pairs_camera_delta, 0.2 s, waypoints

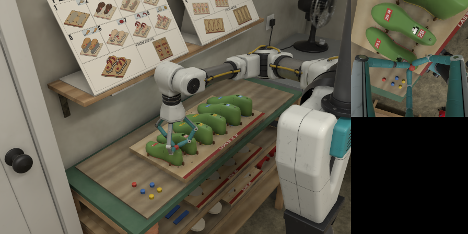R -1 123 1159, 5 85 52, 74 32 -59, 10, tips 0 -5 166, 13 7 167, -13 7 167. Base. Camera 785, -5 -85 -53

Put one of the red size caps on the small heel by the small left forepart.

position x=-1 y=+2 z=-1 rotation rx=+0.3 ry=+0.7 rz=+0.3 grip=-10 thumb thumb_x=+0 thumb_y=+1 thumb_z=+0 index index_x=-6 index_y=-2 index_z=-3 middle middle_x=+6 middle_y=-1 middle_z=-3 | base forward=+0 left=+0 turn_left=+0.0
